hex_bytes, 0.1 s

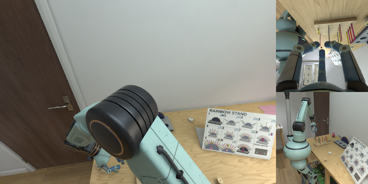R -93 604 248, 60 80 -2, 43 -30 85, 16, tips 0 -16 147, 14 8 147, -14 8 146. Base. Head -15 35. Camera 787, 0 57 82, 100 0 0

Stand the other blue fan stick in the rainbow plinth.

800800800800800800E218008008008008008008008008007E67CF7E6800800
